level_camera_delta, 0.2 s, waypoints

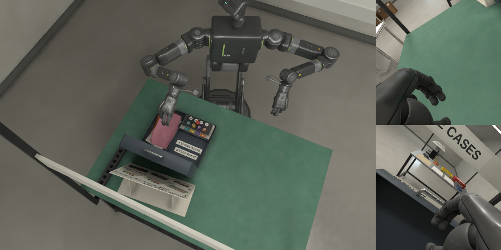R -114 1374 706, -15 93 -34, -38 -37 -85, 28, tips 15 25 124, 23 68 125, 6 68 125, -10 41 66, -21 39 60. L 486 1561 875, -7 100 -1, 18 2 98, 27, tips 15 -26 124, 23 -67 125, 6 -68 125, -10 -41 66, -22 -39 59. Base. Camera 2564, -1 90 45, 100 1 0

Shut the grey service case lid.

R485492462499500500499t500501501i501499501m500500500l500500500 L500501500t500500500i500500500m500499500r500500500l500500500
